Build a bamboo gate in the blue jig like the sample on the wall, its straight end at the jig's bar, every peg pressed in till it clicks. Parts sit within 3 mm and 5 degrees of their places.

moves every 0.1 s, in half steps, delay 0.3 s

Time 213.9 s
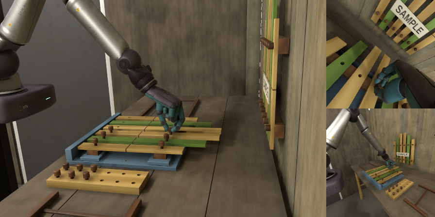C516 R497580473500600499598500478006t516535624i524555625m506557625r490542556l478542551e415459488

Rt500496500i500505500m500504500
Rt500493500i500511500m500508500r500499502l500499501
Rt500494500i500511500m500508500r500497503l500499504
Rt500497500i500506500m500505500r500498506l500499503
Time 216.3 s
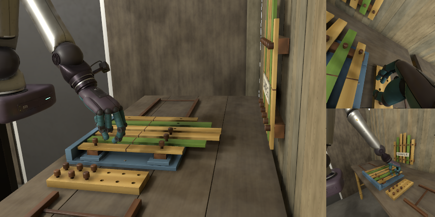C516 R457572438500600500582500443023t515528624i524566626m507566625r490540566l479539560e391447479

R478546481
R487550490500504500500e521528460
R494550497
R496540500
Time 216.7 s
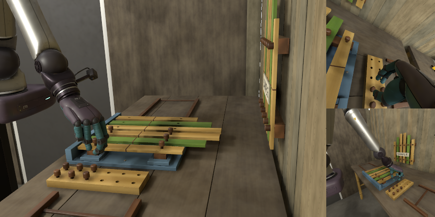C516 R446576428500600500576500435023t515528624i524566626m507566625r490540566l479539560e388448473

R498528500
R498516500
hold
hold
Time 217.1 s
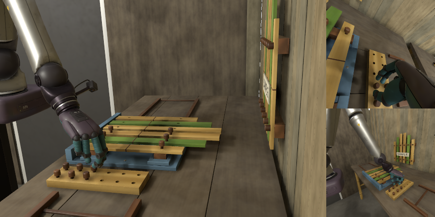C516 R446584428500600500575500434023t515528624i524566626m507566625r490540566l479539560e392453467

hold
Rt500505500i500494500m500496500
hold
Ri499494500m500496500
Rt500504500i499494500m500496500
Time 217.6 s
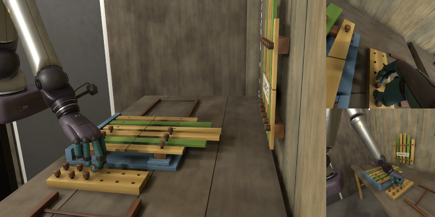C516 R446586428500600500575500434023t515528624i524566626m507566625r490540566l479539560e393454465

Rt499504500i500494500m500496500
Rt499504500i500494500m500495500
Rt500503499i500498499m500499500
Rt501508497i499497498m499498498r500501498l500500499
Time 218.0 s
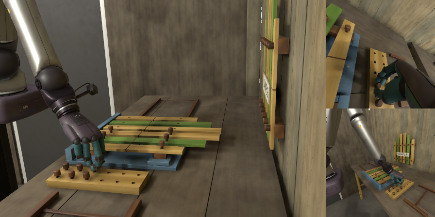C516 R446586428500600500575500434011t515533625i524559626m507560625r490540566l479539560e393454465

Rt502513495i498495497m499496497r500500497l501500497
Rt502513496m499494497
Ri499493498r500500497
R498494500i499493498r500500497l501500498
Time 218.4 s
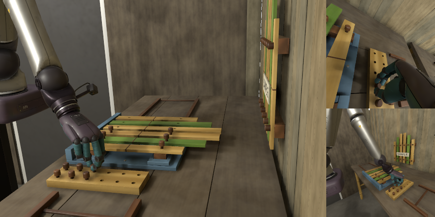C516 R446586428500600500575500434009t515535624i524557626m506560625r490540565l478539559e393454465

R498488500l501500498
R498484500r500500497l500500498
R498482502l500500498
R498480502
